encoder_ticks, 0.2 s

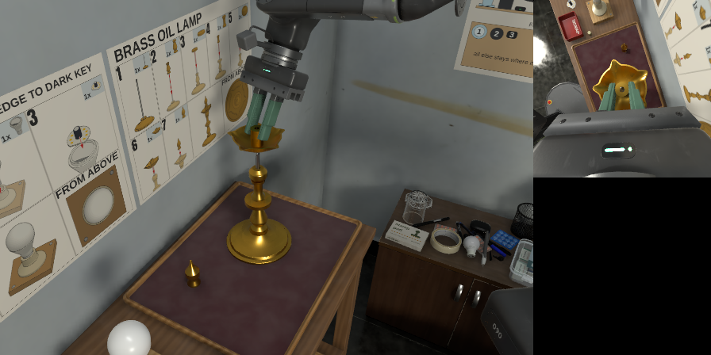R joints 39 40 57 26 79 96, 555 -351 280, 33 29 -90, 66 -76 0, 22. Torso joints 415. Camera 615 351 693, -9 -80 -59, -99 11 0
2491,2505,2699,2348,2944,3138,22,415

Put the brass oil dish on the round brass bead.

2491,2507,2704,2349,2938,3134,0,415
